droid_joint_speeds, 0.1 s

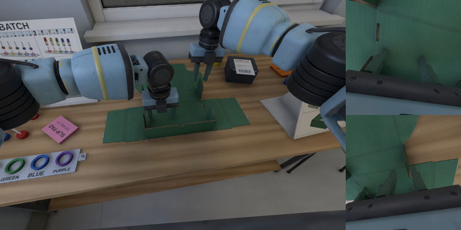R joints 126 11 -94 42 101 -92 26, 671 -140 854, -9 7 -99, 7 -99 -8, 32. L joints 123 11 -100 80 91 -80 74, 547 16 775, 0 0 -100, 9 -100 0, 70. Torso joints 310. Base. Camera 216 -5 1204, 62 -4 -79, -6 -100 0

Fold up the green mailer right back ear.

[-0.22, -0.30, -0.08, -0.55, -0.19, 0.02, -0.26, 0.71, 0.00, -0.01, 0.00, 0.00, 0.00, 0.00, 0.01, 0.36, 0.000, 0.000, 0.000, 0.00]
